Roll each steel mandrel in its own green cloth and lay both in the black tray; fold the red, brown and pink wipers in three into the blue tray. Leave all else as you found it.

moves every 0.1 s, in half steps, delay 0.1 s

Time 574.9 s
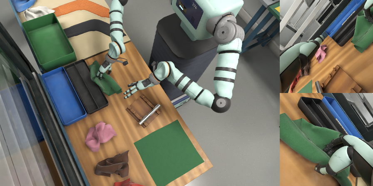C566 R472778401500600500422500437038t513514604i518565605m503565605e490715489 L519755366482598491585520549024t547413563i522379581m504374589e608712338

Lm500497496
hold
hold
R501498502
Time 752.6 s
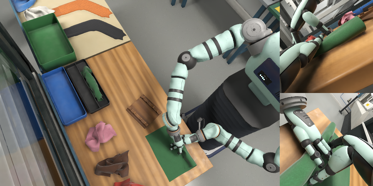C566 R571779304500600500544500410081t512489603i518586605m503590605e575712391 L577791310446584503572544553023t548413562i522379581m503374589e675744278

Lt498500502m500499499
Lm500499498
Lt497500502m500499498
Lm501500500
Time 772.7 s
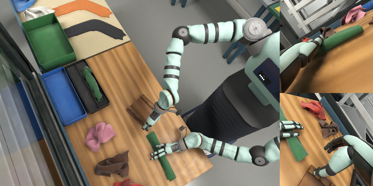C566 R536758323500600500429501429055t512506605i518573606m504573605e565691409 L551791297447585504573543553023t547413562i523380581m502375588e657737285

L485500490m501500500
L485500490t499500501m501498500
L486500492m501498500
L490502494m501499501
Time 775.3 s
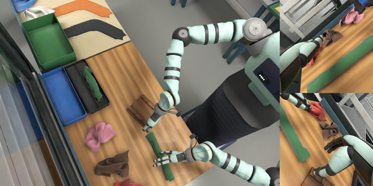C566 R537758321500600499429499430055t512506605i518573606m504573605e565692408 L557768285472596509590523536025t546413562i523380581m503371585e658719259

R509502483496500500500 L504478484498510489500
R507502489497502499500 L503484489499508494500
L501488495500504496500
hold
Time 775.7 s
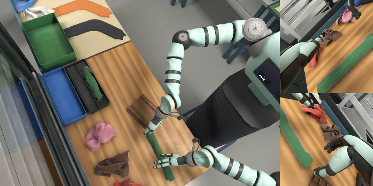C566 R538760317501600497428498430055t512506605i518573606m504573605e565693405 L558764281480598509594516528025t546413562i523380581m503371585e657711255

hold
R503496501
hold
Lt502501500i500501501
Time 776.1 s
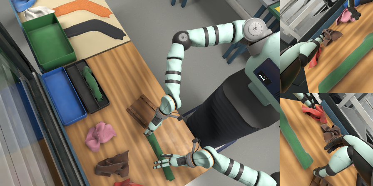C566 R538760317501600497428498430055t512506605i518573606m504573605e565694405 L558763281482598509595515528025t546413562i523380581m503371585e657711255

Lt515514509i498507508m500505505
Lt519537524i497517516m500514512
Lt502561537i496525519m500527517
Lt467575535i497519513m500528514
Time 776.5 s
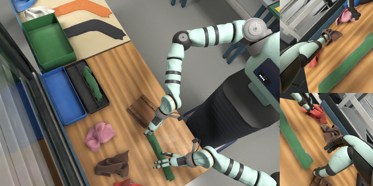C566 R538759317501600496428498430055t512506605i518573606m504573605e565694405 L558763281482598509595515528032t560426571i521387589m503377591e657711255

Lt453560520i498516508m500524507
Lt460538505m500514503
Lt479520497
hold
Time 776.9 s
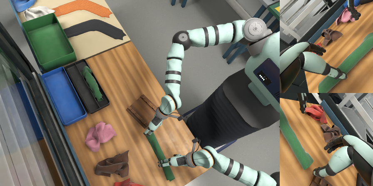C566 R538759317501600496428498430055t512506605i518573606m504573605e565694405 L558763281482598509595515528079t522501606i518410604m503408605e657711255

Lt496504499m500501500
R503498498 L502498499m500501500
R503500493498500501500 L502500499500502500500t499498501i500503501m500503500
R506504490 L499502498499504498500
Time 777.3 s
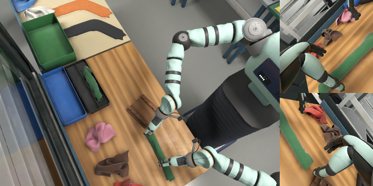C566 R538760316501600496428498430055t512506605i518573606m504573605e565694405 L558763280482598509595515528081t513510603i518411604m504411605e657711255

R508506486497502499500 L498502497t500495501i500504501
R509508480t501503500i500499500m500498500 L497502495499504498500t500499500
R510508478496502500500t501500500i500500499m499500500 L495502496500504496500t500494501i500506501m500502500
R510510478496502500500t500499500m500501500 L495502496498504497500t500497500i500503500m500504500
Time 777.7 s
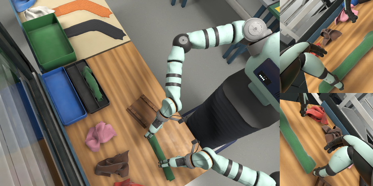C566 R539761313501600495428497431055t512506605i518573606m504573605e566696402 L557765280483598509596514525080t513507604i518415605m504413605e656710255

R510510478496502500500t500499500m500501500 L497502495498506497500t500497500i500504500m500505500
R510510478497504502500 L496504493498506497500t500498500i500503500m500505500
R510508478497504502500 L497504495498506497500i500504500m500505500
R510508478496502500500i500500501 L495504496498504497500t499498499i500504500m500505500
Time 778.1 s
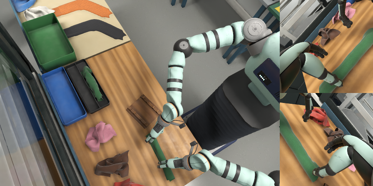C566 R541764308500600492426495433055t513506605i518573605m503574605e568699398 L556766278487599508597511521070t513502605i518421606m504418605e653708256

R512510477496502500500m500499500 L495502496498504497500t499497500m500505500
R509510480 L495502496499504498500t500496500i500503500m500505500
R509506483498502501500i500499500 L498502497499504498500t500496500i500503500m500504500
R507504489 L499500498499504498500t500496500
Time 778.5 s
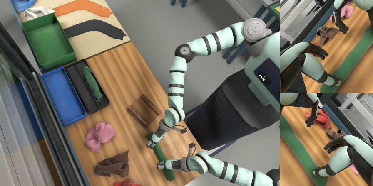C566 R542767302500599490425493434055t513506605i518573606m503573605e570702393 L555768277489599508598509518062t513499605i518425606m504425605e652707257

R505502492498500501500 L501500497499502498500t500496500
R502500496 Lt500496500i500502500m500502500
L501496502t500499500i500501500m500501500
Lt500497500i500502500m500502500
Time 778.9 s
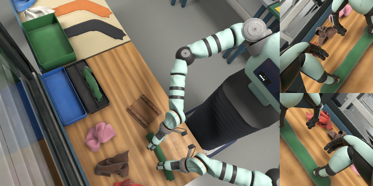C566 R543768300500599489425492434054t513506605i518572606m503573605e571703391 L554768276491599507598508516055t513495605i518427606m504427605e651707258

Lt500500499i500499500m500499500
Lt500500499i500499500m500499500
Lt500501500
hold
R503494501
Re495500499 Le495498496
hold
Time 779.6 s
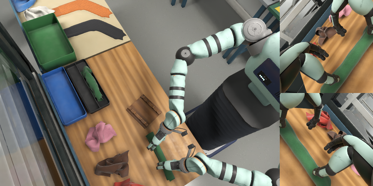C566 R543768300500599489425492434054t513506605i518572606m503573605e571703391 L554768276490599507598508516054t513494604i518427606m504427605e651707258

Re492508502 L503496501e498508492
Re489510504 L501492502e498512489
R501496502e486514504 Le496516486
R501492502498500501500e486512504 Le496514486
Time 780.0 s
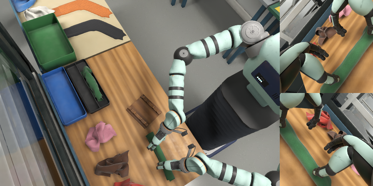C566 R543768300500599489425492434054t513506605i518572606m503573605e569705392 L554768276490599507598508516054t513494604i518427606m504427605e650708256

Re484514505 Le496516486
Re483518503 L504494502e497518483
Re483520503 Le496520481
Re482520501 L503494501e493522481
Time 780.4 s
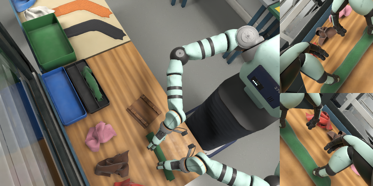C566 R543768300499599488425491434054t513506605i518572606m503573605e565708394 L554768277490599507598509516054t513494604i518427606m504427605e650712252

R501494502e480522502 Le493524481
Re479522501 Le493524481
R503494501e481522500 L501494502e492522482
Re481522500 Le490524483
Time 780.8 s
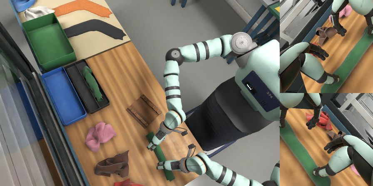C566 R543768300499599488425491435054t513506605i518572606m503573605e561713395 L554768276490599507598508516054t513494604i518427606m504427605e649717247

Re480524498 Le490524483
Re480524498 Le490524483
Re480524498 Le490524483
Re482524497 Le488526484
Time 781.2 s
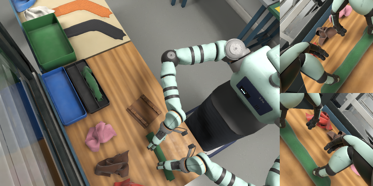C566 R543768300499599488425491434054t513506605i518572606m503573605e556718396 L554768276490599507598509516054t513494604i518427606m504427605e648722243

Re481524495 Le488524484
Re481526495 Le488524484
Re481526495 Le486526485
Re483526494 Le486526485
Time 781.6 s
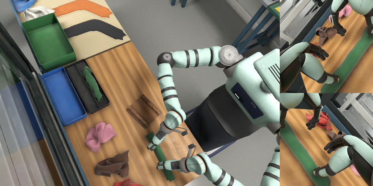C566 R543768300499599488425491435054t513506605i518572606m503573605e552723396 L554768276490599507598509516054t513494604i518427606m504427605e646727238

Re482526492 Le485526486
R503498501e482526492 Le485528486
Re482526492 L501498502e485528486
Re483526491 Le484526489
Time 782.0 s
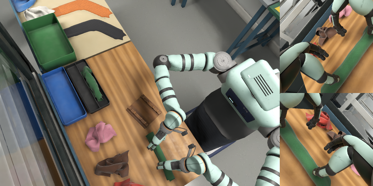C566 R543768300499599488425491434054t513506605i518572606m503573605e548728395 L554768276490599507598509516054t513494604i518427606m504427605e643733235

Re486524492 Le485524490
R503498501e489518493 Le489518493
Re491516493 L504498502e490516494
L503500501e492514498
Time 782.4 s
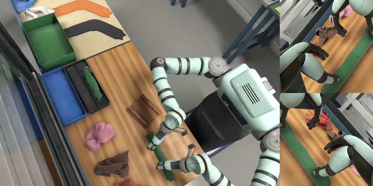C566 R543768300499599488425491434054t513506605i518572606m503573605e545732394 L554768276490599507598508516054t513494604i518427606m504427605e641737232

R501500502 Le492514498
L501500502
hold
hold
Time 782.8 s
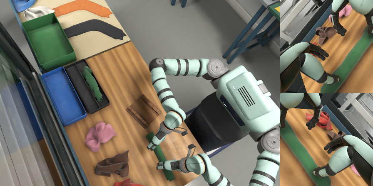C566 R543768300499599488425491434054t513506605i518572606m503573605e543734394 L554768276490599507598508516054t513494604i518427606m504427605e640739231

hold
hold
hold
R503504501 L504504502
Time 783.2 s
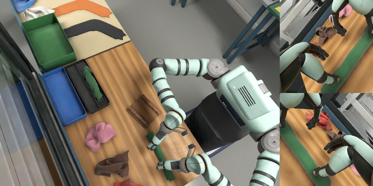C566 R543768300499599488425491434054t513506605i518572606m503573605e544734394 L554768276490599507598508516054t513494604i518427606m504427605e640739231

R505508501 L505506504
R507512503502500499500 L505510504
R508514505 L508516505
R507520503 L508520505501502497500
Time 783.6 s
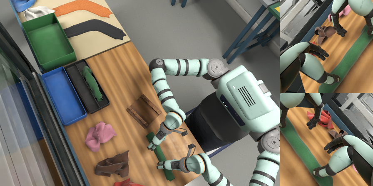C566 R544770301500599489425492434054t513506605i518572606m503573605e543734394 L555770277490599507598508516054t513494604i518427606m504427605e640739231

R507522503499502498500 L505522504
R504524502 L504524502500500500500
R501524502500500500500 L504524502
R503522501 L501522502
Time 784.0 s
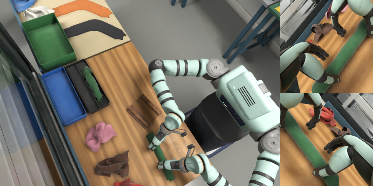C566 R545776301500599488424493435054t513506605i518572606m503573605e543737394 L556776277491599507599508515054t513494604i518427606m504427605e641742231

R503518501 L501518502
R501512502 L503512501
R501508502 L503508501
hold
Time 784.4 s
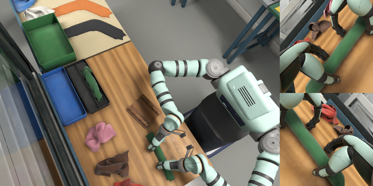C566 R544780301500599488425492435054t513506605i518572606m503573605e543740394 L556780278491599508599508515054t513494604i518427606m504427605e641745231

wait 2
R501502502t500501500i500498500m500498500 L500500500t500498500i500501500m500503500
Rt500502500i500499500m500499500 L500502500t500496500m500501500
Rt501509500i500494500m500497500 Lt500489500i500505500m500503500
Rt501513499i500491499m500495499 Lt501485499i500508499m500504499
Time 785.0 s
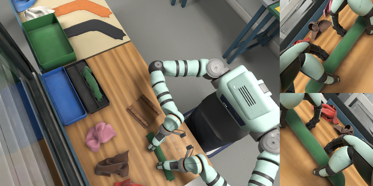C566 R545780301500599489425493435052t513507605i518571606m503572605e543740394 L556780278491599508599507515053t513494604i518428606m504429605e641745231

Rt501520498i500488499m500493499 Lt501479497i500512499m500507499
Rt501518497i500489499m500492499 Lt501482497i500510499m500508499
R500502500t501517496i500489498m500490499 L500500500t501484496i500511498m500509499
R501500502t499492501i500504501m500499501 Lt500489497i500509498m500508499
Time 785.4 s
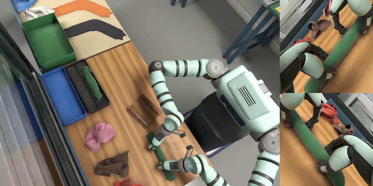C566 R545780301500599489425493435027t514523603i518560605m503565604e543741394 L556780277492599508599507515026t514476603i518439605m504435604e641746231

Rt499490501 Lt500494499i500507499m500504500
Rt498488502i500504501 Lt499497500i500505499
Rt498491502i500499500m500499500 Lt499498500
L501498502t499500501i500504500m500500501
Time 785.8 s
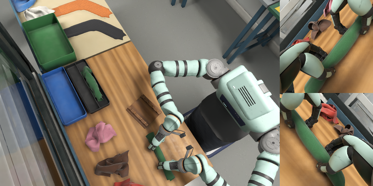C566 R544780301500599488424493435031t513520604i518563606m503563605e543740394 L556780277491599508599507516022t514475603i518439605m504441604e641746231

Rt499498501i500495500m500497500 Lt499504501i500499500m500498501
Rt500502500i500497500m500499500 Lt499497500i500504500m500501500
Rt500510498i500493498m500497499 Lt500489497i500509498m500505499
Rt501517496i500489497m500494499 Lt500487497i500511498
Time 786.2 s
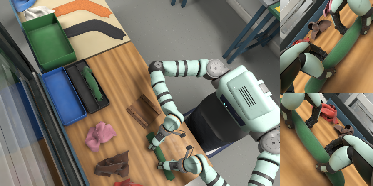C566 R545780301500599489425493435028t513519605i518560606m503561605e543740394 L556780277491599508599508515024t514476604i518438605m504441605e641746231

Rt502520494i500488496m500493498 Lt501485495i500512497m500505498
Rt502521493i499487496 Lt501482494i499514497m500506498
Rt501521493i499485496m500496499 Lt501481494
Li500513497m500505499
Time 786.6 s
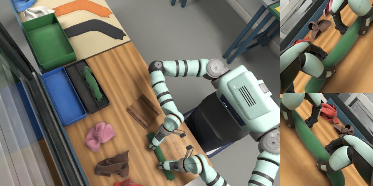C566 R545780301500599489424493435020t514524604i518559605m503555604e543741394 L556780277491599508599507516019t514474603i517441605m504444604e641746231

Lm500505499
Ri500484496 Lt501482493i500514496
Rm500496499 Lm500506498
hold
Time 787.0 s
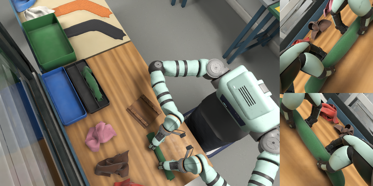C566 R545780301500599489424493435020t514525604i517559605m503555604e543741394 L556780277491599508598507516017t515473603i517441605m503445604e641746231

Rt501520493i500484495
Ri500483495m501495498
hold
hold
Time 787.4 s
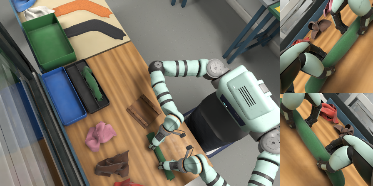C566 R545780301500599489424493435019t515525604i517558606m503555604e543741394 L556780277491599508599507516017t515473603i517442605m503445604e641746231

hold
hold
hold
R503498501 L501496502
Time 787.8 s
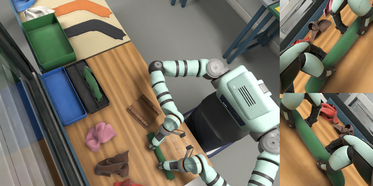C566 R545780301500599489424493435019t515525604i517558606m504555604e543741394 L556780277491599508599507516017t515473603i517442605m503446604e641746231

R503494501 L501494502
R503490501 L500488500
R503486501 L501484502
R503480501 L504480502
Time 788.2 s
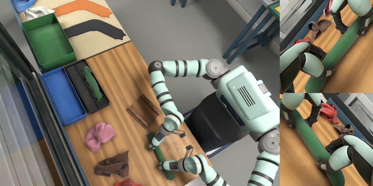C566 R544780301500599489424493435019t515525604i517558606m504555604e543740394 L555780277491599508599507516016t515473603i517442605m503446604e641745231

R504478502 L504480502
R503478501 L503480501
R503480501 L501480502
R503484501 L501484502
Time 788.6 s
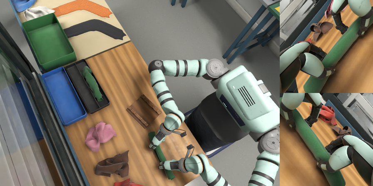C566 R544776301500599488424493435019t515525604i517558606m504555604e543738394 L556776277491599508598508516016t515473603i517442605m503446604e641743231

R503486501 L501486502
hold
hold
hold
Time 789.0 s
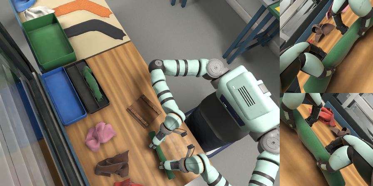C566 R544774301500599489424493435019t515525604i517558606m504555604e543737394 L555774277491599508598508516016t515473603i517442605m503446604e641742231

hold
hold
hold
hold
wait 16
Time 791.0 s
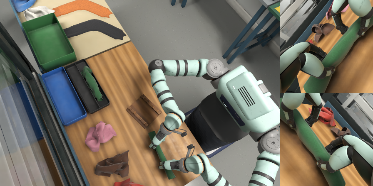C566 R544774301500599489424493435019t515525604i517558606m504555604e543737394 L555774277491599508599507516016t515473603i517442605m503446604e641742231

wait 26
R504490502 L504490502
R504484502 L504484502498500501500
R503478501499498503500 L502478503
R501472502 L502474503
